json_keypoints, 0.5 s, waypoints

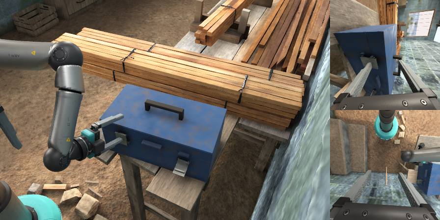R 400 18 426, 0 0 -100, 0 100 0, 80. L 388 355 173, 13 94 -33, -6 33 94, 80. Camera 817 -65 831, -37 61 -70, 86 51 -1
{"right": {"points": [400.3, 17.5, 545.8, 400.3, -32.4, 425.7, 400.3, 67.6, 425.9]}, "left": {"points": [372.3, 242.7, 212.0, 384.9, 371.8, 220.0, 390.6, 338.4, 125.9]}}

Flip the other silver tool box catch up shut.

{"right": {"points": [400.6, 17.9, 545.2, 400.6, -32.1, 425.1, 400.6, 67.9, 425.2]}, "left": {"points": [440.7, 227.3, 177.6, 468.4, 353.9, 188.1, 474.2, 320.9, 93.8]}}
